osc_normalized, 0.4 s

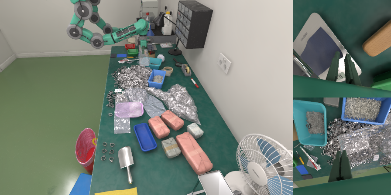R 413 -181 216, 0 0 -100, 1 -100 0, 1. L 500 354 24, 21 15 -97, -78 -57 -26, 16. Base. Camera 297 -1498 840, 9 75 -65, 99 -11 1

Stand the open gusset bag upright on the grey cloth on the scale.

[0.000, 0.000, 0.000, 0.000, 0.000, 0.000, 1.00, -0.093, 0.023, 0.325, -0.036, 0.027, 0.083, 0.69, 0.000, 0.000, 0.000]
